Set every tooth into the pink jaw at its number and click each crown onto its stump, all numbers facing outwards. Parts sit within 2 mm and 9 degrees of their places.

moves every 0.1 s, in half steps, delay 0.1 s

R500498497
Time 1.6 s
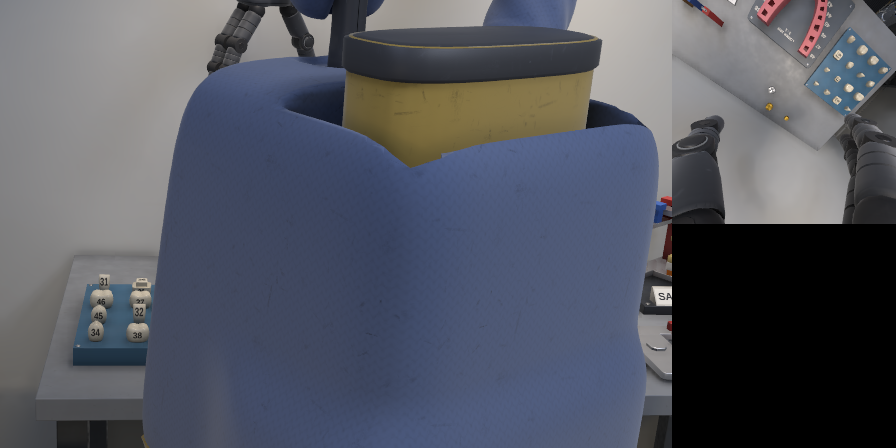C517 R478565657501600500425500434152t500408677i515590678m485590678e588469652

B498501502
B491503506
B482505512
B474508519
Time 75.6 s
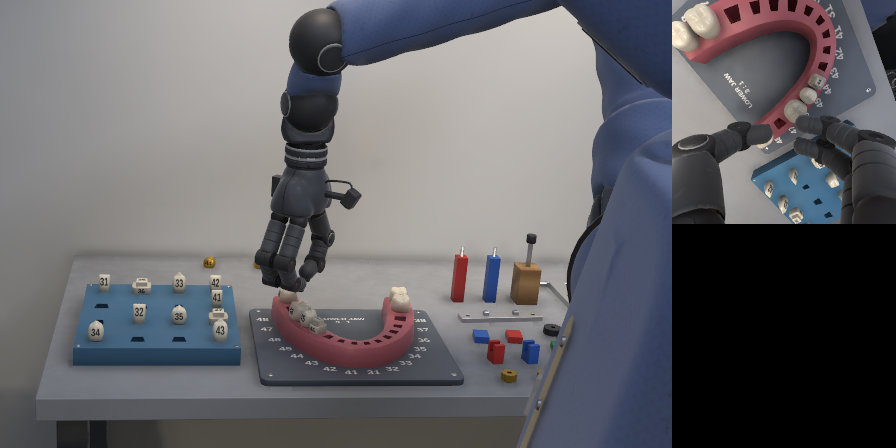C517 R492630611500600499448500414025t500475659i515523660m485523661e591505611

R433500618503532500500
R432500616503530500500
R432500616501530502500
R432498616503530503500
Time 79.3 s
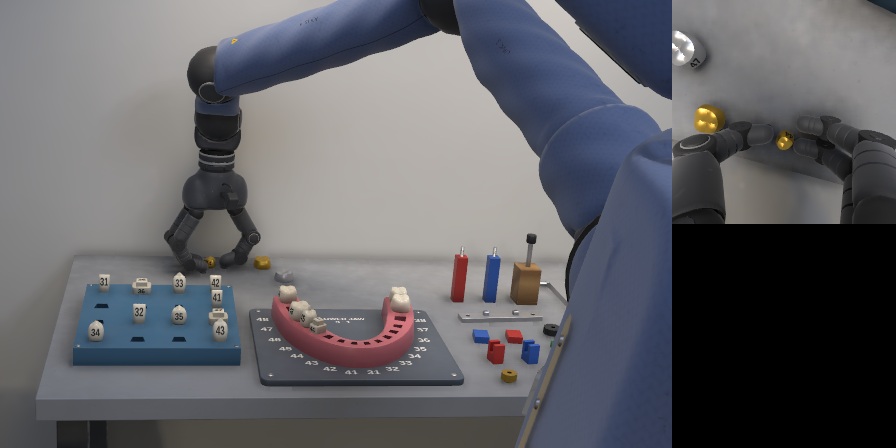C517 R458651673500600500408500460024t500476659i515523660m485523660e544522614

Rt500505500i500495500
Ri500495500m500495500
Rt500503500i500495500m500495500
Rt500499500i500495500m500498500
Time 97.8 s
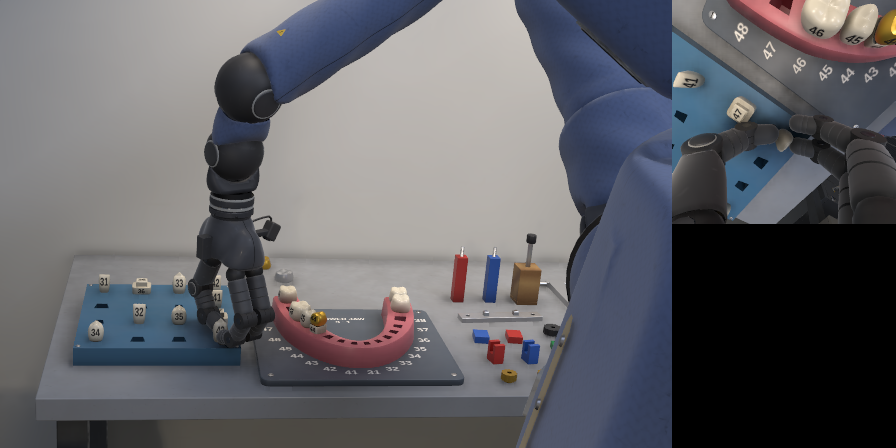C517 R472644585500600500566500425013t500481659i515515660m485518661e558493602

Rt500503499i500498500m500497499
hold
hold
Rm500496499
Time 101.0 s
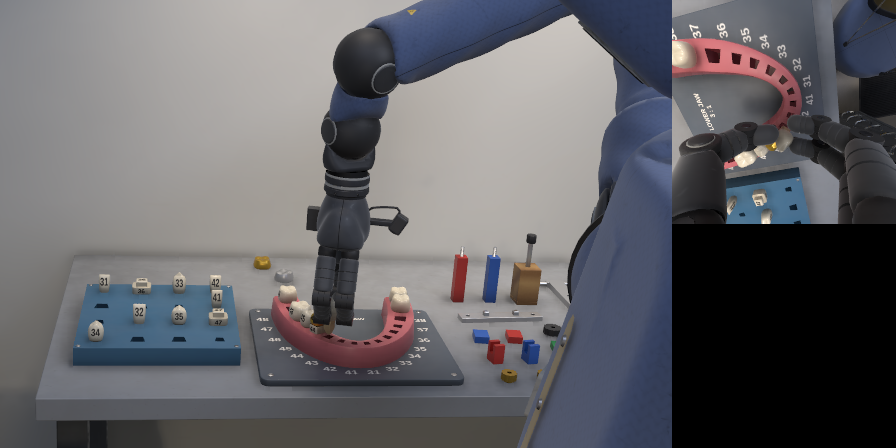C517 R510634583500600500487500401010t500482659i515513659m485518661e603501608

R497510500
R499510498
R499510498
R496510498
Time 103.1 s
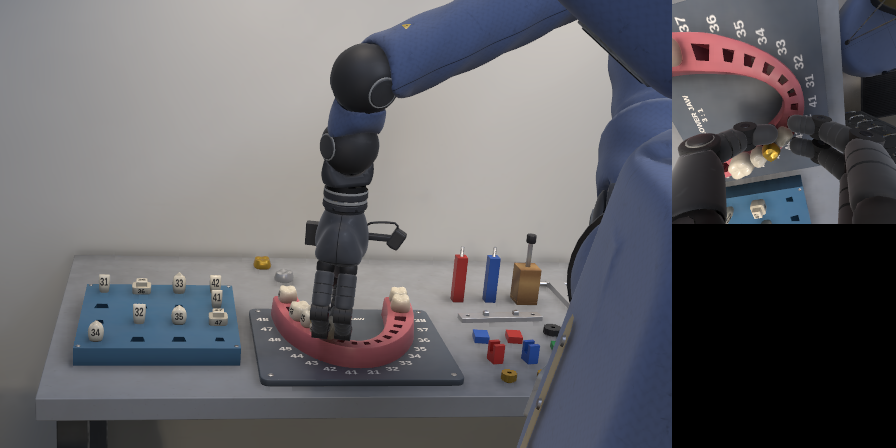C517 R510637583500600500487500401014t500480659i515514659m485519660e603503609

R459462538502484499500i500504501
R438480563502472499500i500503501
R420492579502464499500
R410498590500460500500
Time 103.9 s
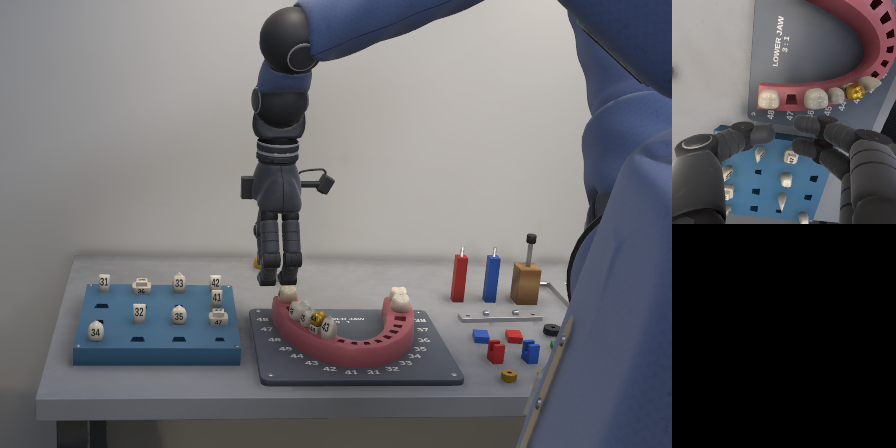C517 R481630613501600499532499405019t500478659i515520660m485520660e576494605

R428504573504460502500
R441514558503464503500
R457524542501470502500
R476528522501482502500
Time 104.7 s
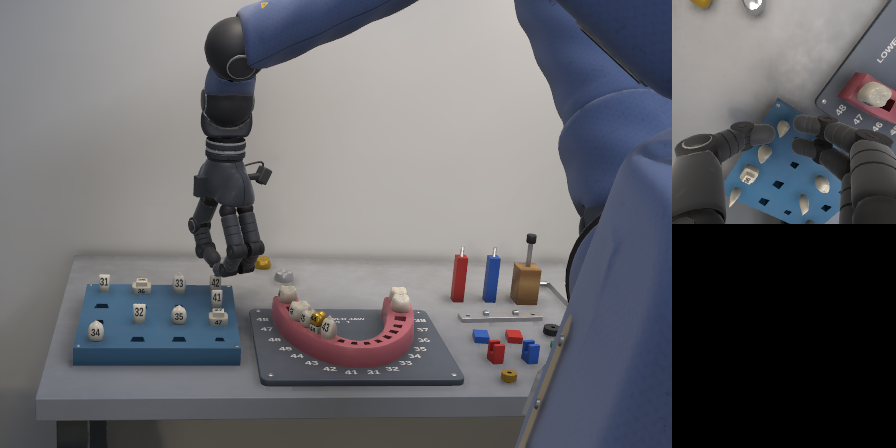C517 R465636630500600500561500421019t500478659i515520660m485520660e559496604

hold
hold
R497512497503500500500
R497526497
R497534500
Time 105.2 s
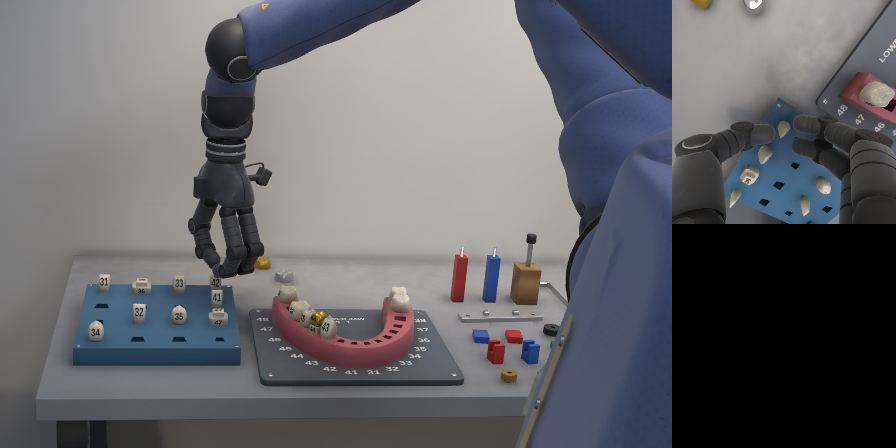C517 R465638629500600501561501421019t500478659i515520660m485520660e559497605

R497532500
R497524500
R499516498
hold
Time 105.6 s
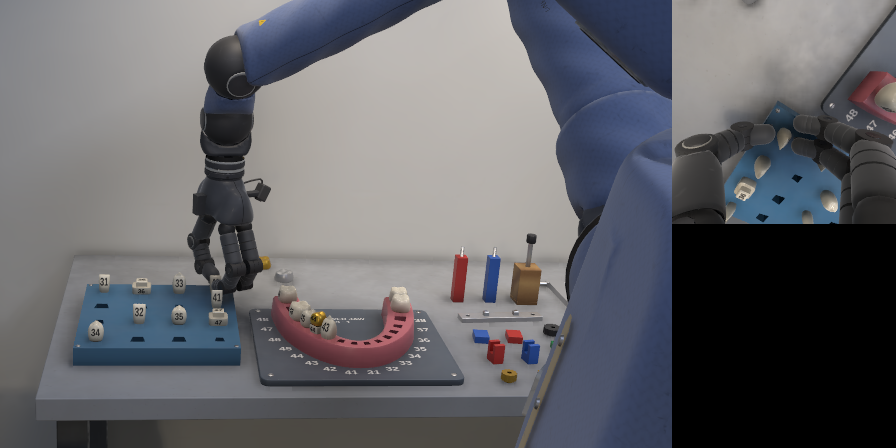C517 R465644630500600501561501421019t500478659i515520660m485520660e557499606

hold
Rt500505500i500496500m500495500
Rt500506500i500495500
Ri500495500m500494500
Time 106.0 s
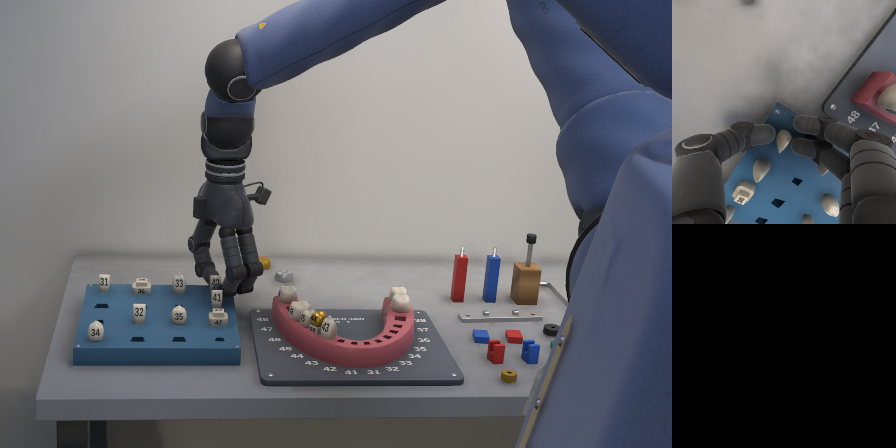C517 R465644630500600501561501421015t500480659i515518660m485518661e557499606

Rt500504500i500495500m500494500
Rt500499499i500495500m500499499
Rt500498499i500495500m500500499
Ri500495500
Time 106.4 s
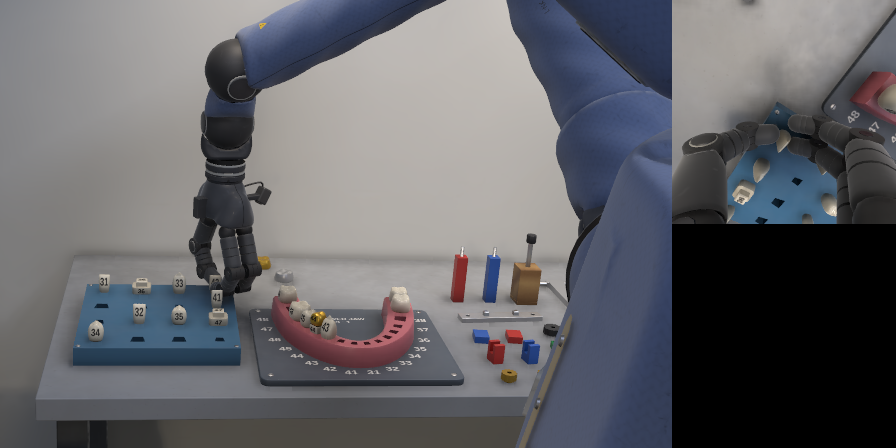C517 R465644630500600501561501421008t500483659i515512660m485515661e557499606

Rt500501500i500498500
Rt500503499i500500499m500498499
Rm500497499
Ri500500499
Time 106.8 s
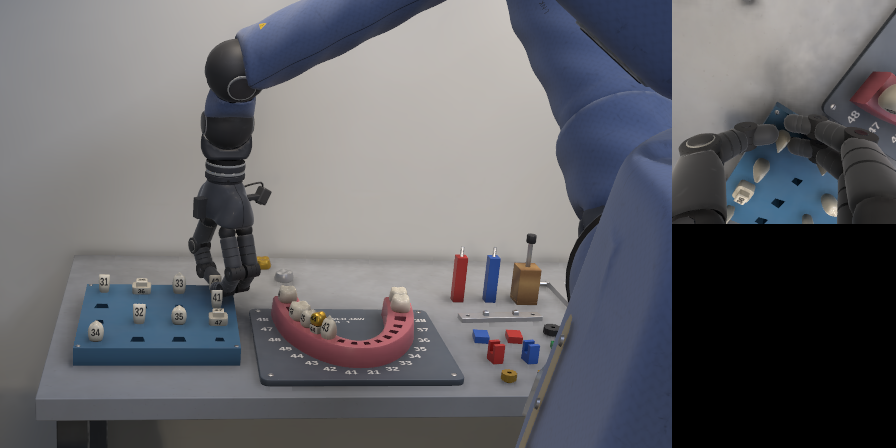C517 R465644630500600501561501421007t500483659i515510660m485515660e557499606

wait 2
Rt500502499
R496496498m500497499
R497490497
R499482498
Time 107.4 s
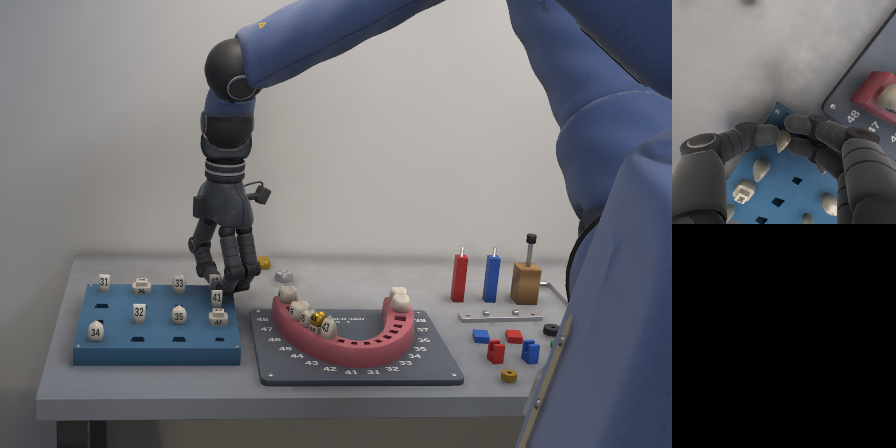C517 R465643629500600501561501421007t500483658i515510659m485515660e557499606

R499472498
R497460500
R497448497i500499500
R501440494
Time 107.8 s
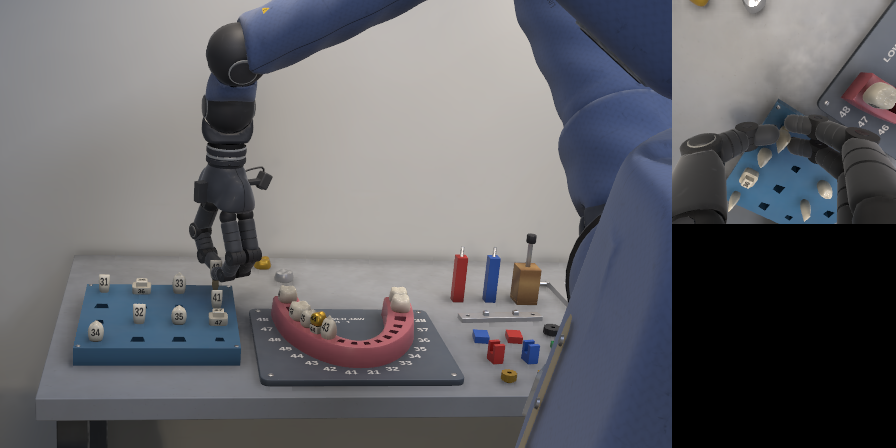C517 R465637630500600501561501421007t500483658i515510659m485515660e559496605

R513440482500504500500
R532450464499512498500t500503499m500496498
R555470443499520498500
R571490428499526498500
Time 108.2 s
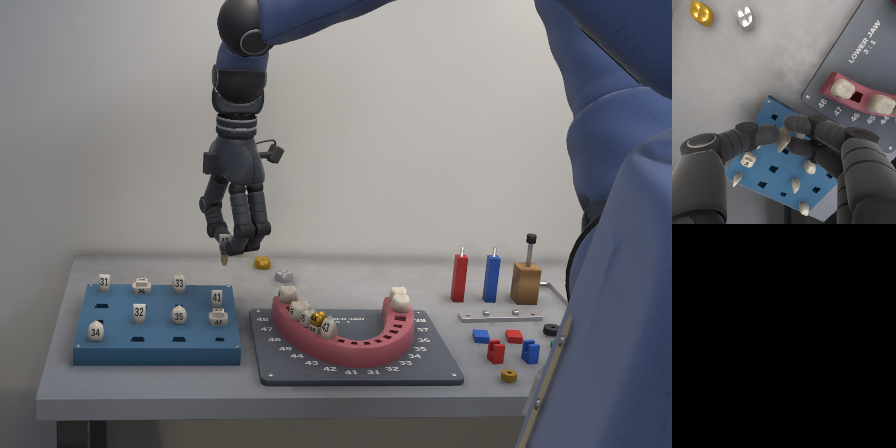C517 R472625623499600501555501416006t500483659i515509659m485515660e570490602

R582500414499528498500i500499500
R586502408499528498500
R589502406499528498500e597518509
R589504406499528498500
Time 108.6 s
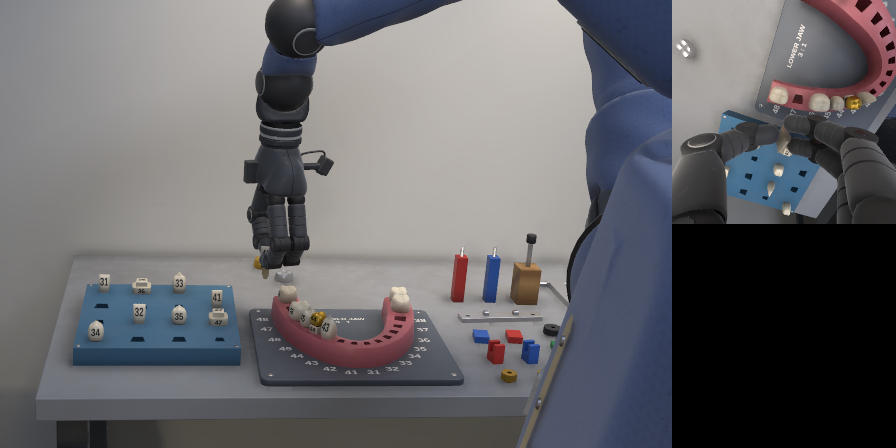C517 R488624607499600501539502408006t500483659i515508659m485515660e585491603

R587502410497528497500
R582504414497528497500
R571508422497526497500
R557514437497522497500
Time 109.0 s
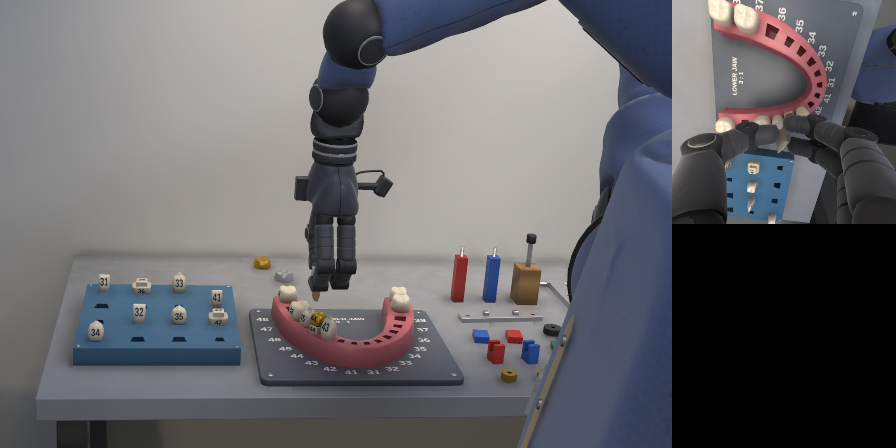C517 R508625587499600502518502402005t500483659i515508659m485515660e606495604

R537528457497514497500
R521540475499508498500
R507540489
R499528496
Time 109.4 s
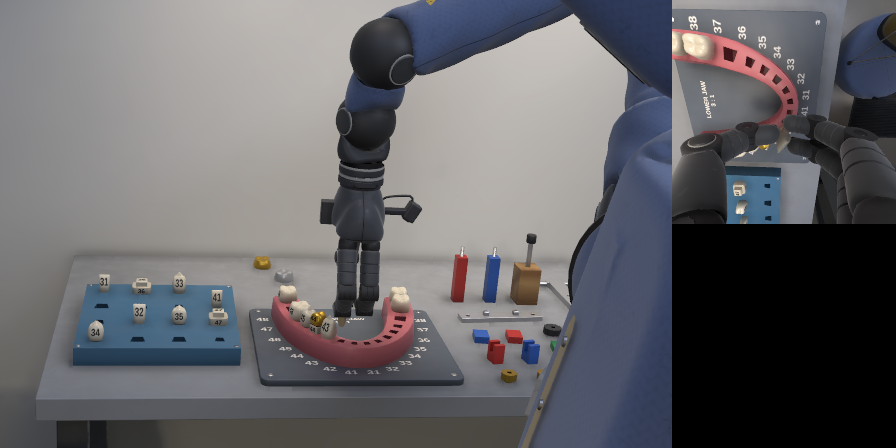C517 R515632581500600501511501401005t500483659i515508659m485515660e608500606

R496514498
hold
hold
R497502500
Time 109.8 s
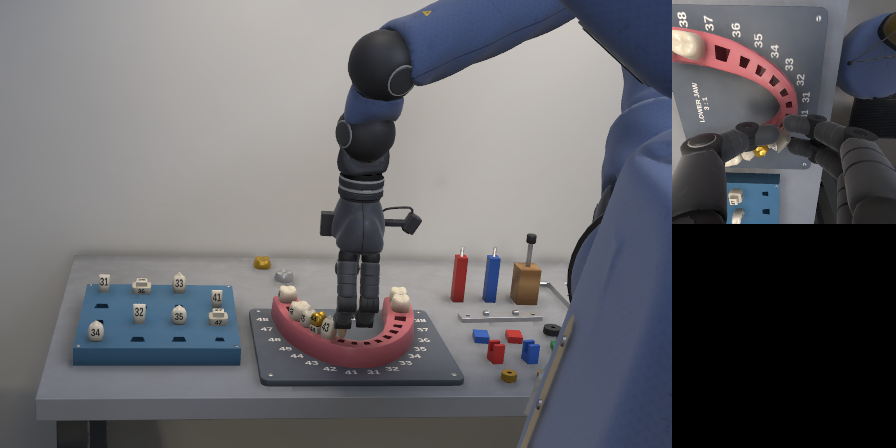C517 R515633581500600501511501401005t500483659i515508659m485515660e607500607

R497502500
hold
hold
R496500498
R494502499499500498500
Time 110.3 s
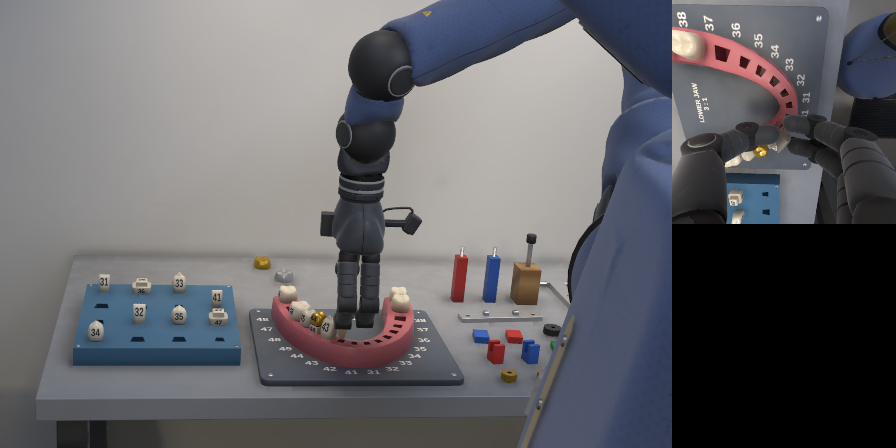C517 R515634581500600501511501401005t500483659i515508659m485515660e607501607

R494506499
R497510500
R499512498
R496512498
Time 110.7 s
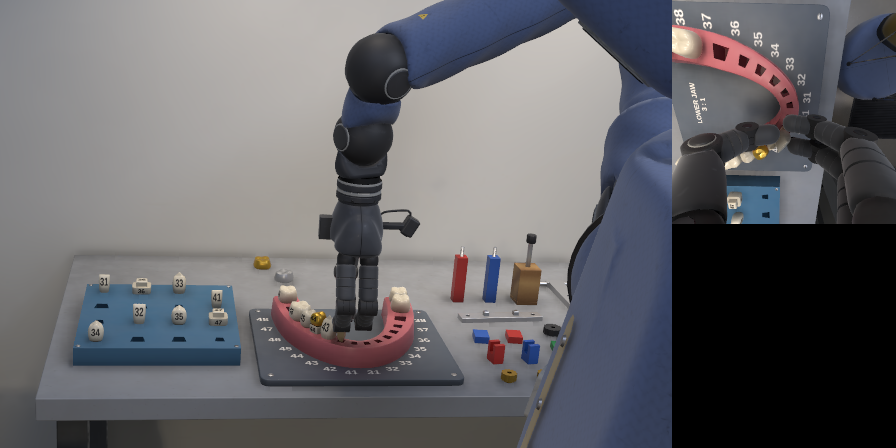C517 R515635581501600500511500401005t500483659i515508659m485515660e606502608

R496512498
R496512498
R496512498
R496512498
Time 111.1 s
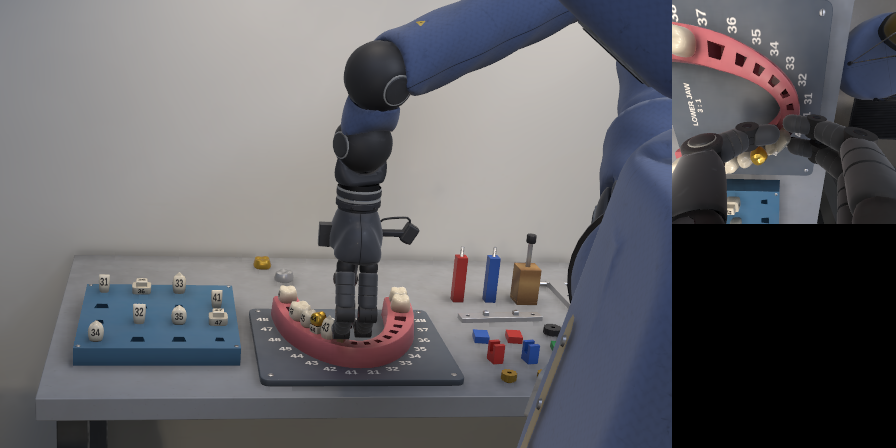C517 R514638581501600500511500401005t500483659i515508659m485515660e605503609

R497512500
R499512498
R497508497
R496504498
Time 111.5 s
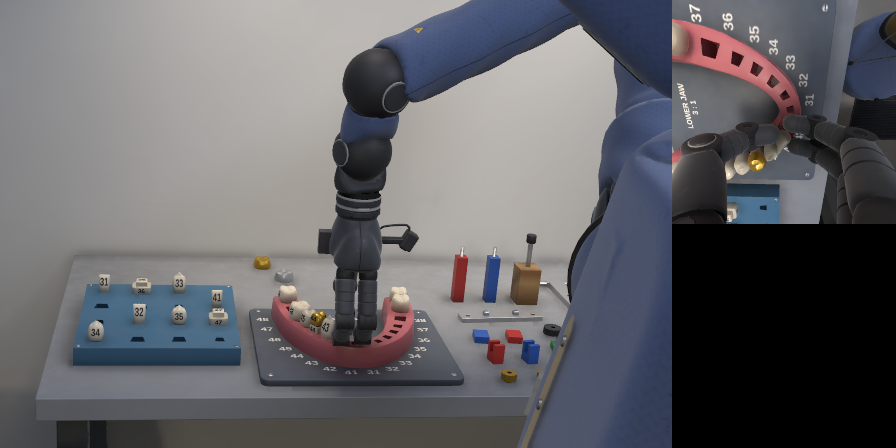C517 R514640581501600500511500401005t500483659i515508659m485515660e604504610

hold
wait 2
Rt500501499m500497499
R497498500t500500501m500499500
R497496500t500498500i500502500m500502500
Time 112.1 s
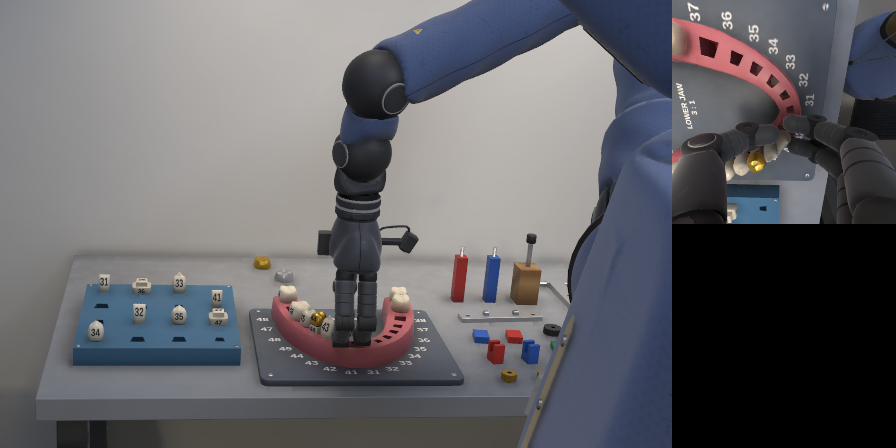C517 R514640581501600500511500401006t500483659i515508659m485515660e604504610

R496492498t500499500i500501500m500501500
R496478498t500498499i500502500m500502500
R494464499t500496500i500507501m500504500e528488487
R479456512500494500500t500497500i500510501m500503500
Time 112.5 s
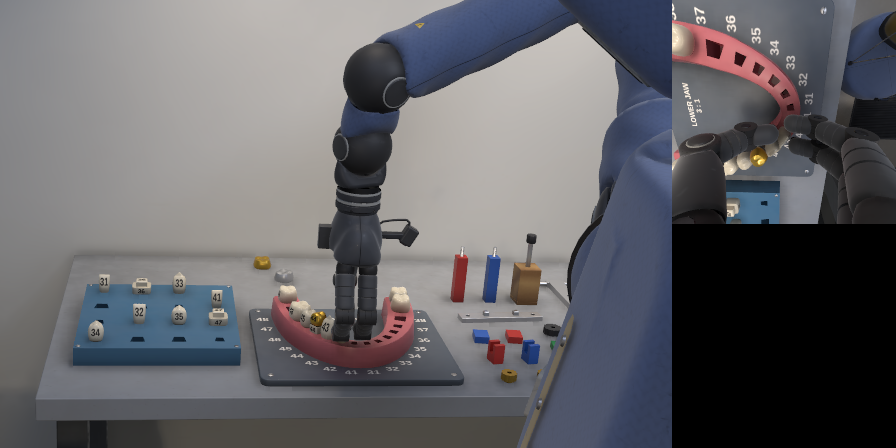C517 R514636581501600500511500401011t500481659i515511659m485518661e606501608

R457460527500488500500
R434476545500480500500
R417492556500474500500
R404500566500472500500m500500499
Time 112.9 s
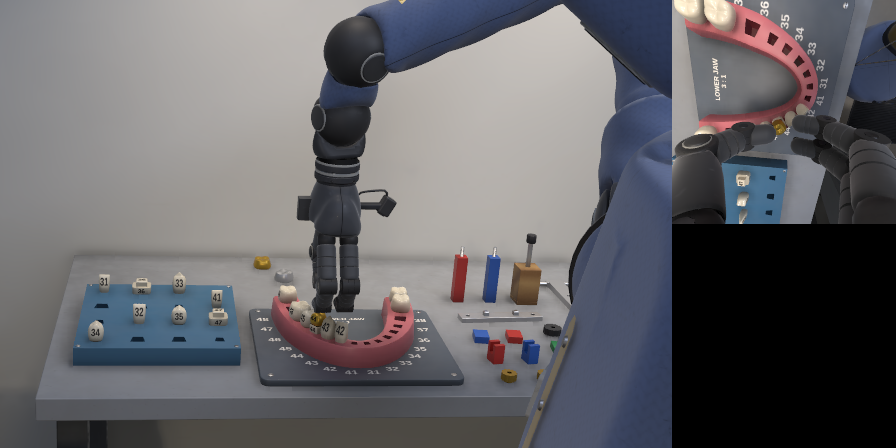C517 R504630588500600500522500402017t500479659i515519660m485519661e601497606

R398498571502472499500
R398498571501470502500
R403498568501470502500
R412502563503470503500
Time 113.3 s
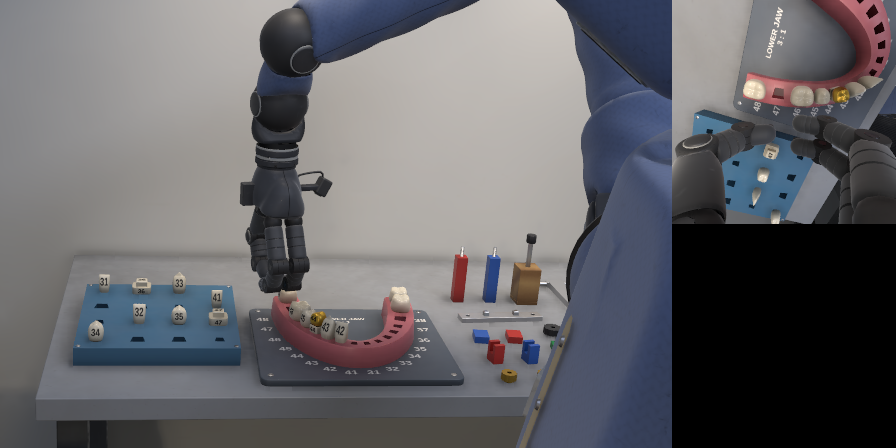C517 R481630605501600499544499410018t500479659i515519660m485519660e577493604

R423506554503472503500
R441516542501474502500
R457524529501480502500
R474526516501488502500
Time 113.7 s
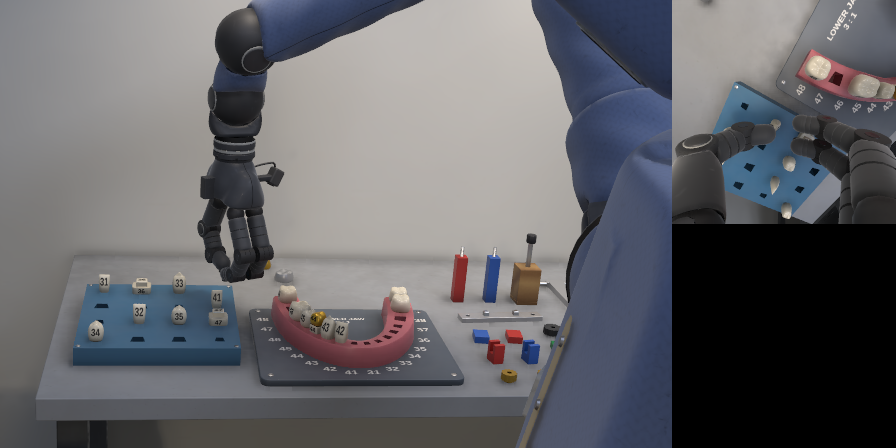C517 R468633614501600499560499420018t500479659i515519660m485519660e563493603

R489522506501494502500
R497514500
hold
hold
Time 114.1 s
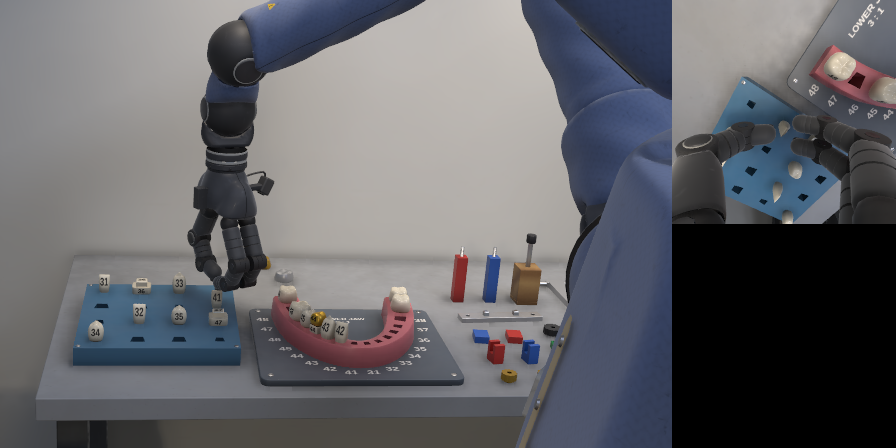C517 R467636615500600500562500422018t500479659i515519660m485519660e562494603

R497502500
hold
hold
hold
R497512497
